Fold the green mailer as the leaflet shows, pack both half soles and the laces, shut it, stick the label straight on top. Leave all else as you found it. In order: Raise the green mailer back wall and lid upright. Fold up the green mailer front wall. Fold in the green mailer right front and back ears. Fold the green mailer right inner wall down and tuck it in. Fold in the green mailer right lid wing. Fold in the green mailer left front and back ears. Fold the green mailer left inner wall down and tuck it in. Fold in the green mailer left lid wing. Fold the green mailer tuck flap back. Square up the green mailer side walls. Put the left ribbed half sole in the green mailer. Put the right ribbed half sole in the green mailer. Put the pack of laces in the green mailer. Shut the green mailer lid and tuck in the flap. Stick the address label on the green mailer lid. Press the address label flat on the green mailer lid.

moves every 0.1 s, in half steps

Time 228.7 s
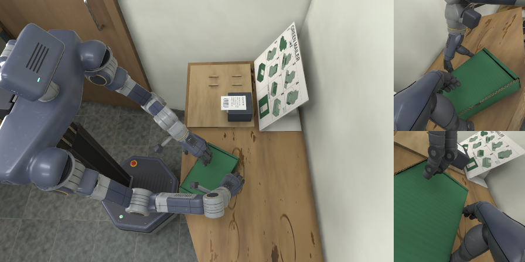C563 R509780323503600504554495584096t515487623i521606624m504607625r487607621l472603603e425756304 L478762350501600499414501551079t515500624i521406625m504406626r488406622l473408608e428762417

hold
R500498498 L510486513497490492500
L523474523494480485500t500497500i500503500m500503500r500503500l500499500
R500498496500498500500 L530470531494476481500t500494501m500501500
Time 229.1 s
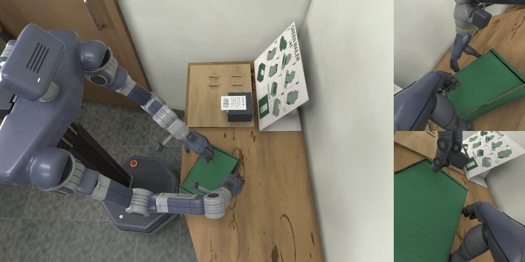C563 R509780323503600504554495584096t515487623i521606624m504607625r487607621l472603603e425756304 L481760352506600497411507544077t515499624i521407625m504407626r488406622l473408608e428763417

R501498494 L530468535491474479500t500498500m500502500r500502500
R501498494 L532468536491474479500t500495500i500503500
R501498494 L533468538491474479500t500500499i500503500m500503500r500502500l500502501
R501498492 L531472541493472477500t500497500i500503500m500502500r500504500
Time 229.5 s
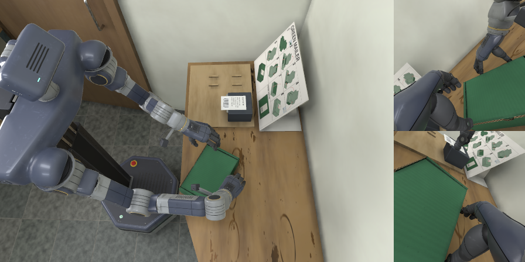C563 R510780321502600504554495584096t515487623i521606624m504607625r487607621l472603603e426755303 L489753360523597494406524525069t515494625i521411625m504409626r488409622l473408608e425764419

R499498492 L529474543495472476500t500488500i500508500m500505500r500505500l500504501
R497498492500498498500 L530480547497474476500t500499500i500501500m500501500
R497498490t500504501i500497501m500496500r500496500l500499500 L530486549499474478500t500493500i500504500m500503500r500504500l500503500
R497496490t501506502m500498500 L526494549500476480500t500503500i499500500m500504500e475510513
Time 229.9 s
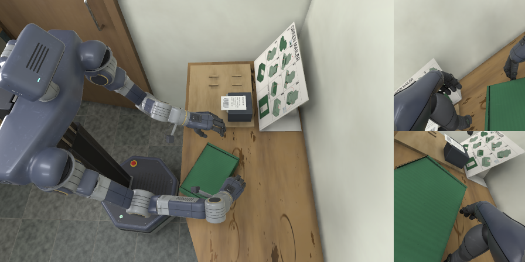C563 R510780319503600504553495585096t515488623i521605624m504606625r487606621l472602604e426755303 L497748371541591498409541504060t515489625i521415625m504412626r488414622l473413609e420766420

R497494490t500502501m500497500l500497501 L522500550502478482500t500499500i500503500r500503500l500503500
R495488491t500503501i500496501m500499500r500496500 L518502554504478483500t500499500m500501500
R493484489t500509502i500495502m500498501r500495500l499500500 L517502556504478483500t500493500i500504500m500500499r500503500l500503500
R492480487t500503500i500496500m500497500r500497500l499500500 L515504561502480484500t500498500i500501500m500501500
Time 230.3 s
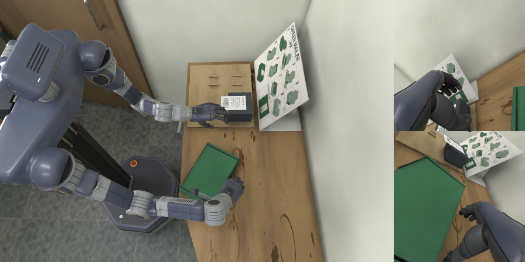C563 R509778317503600504553495585093t515494625i521601626m504603625r487600621l473596607e426755302 L502748383552585508416553490054t515486625i521418625m504415625r488417622l473416609e413769422

R492476485t500506500i500492500m500491500r500495500l499498501 L511506563502480484500t500492499i500505500m500504500r500503500l500502500
R490472485498498502500t500499500i500501500m500500499r500499500l500503499 L509506563504480483500t500501500i500502500m500505500
R490472485t500510501i500499500m500498500r500498500l500502499 L508506564504480485500t500498500m500501500r499503500l500503500
R490470485t500504499i500500498m500495500r500495500l500496501 L505506562502480486500t500493499i500505500m500502500
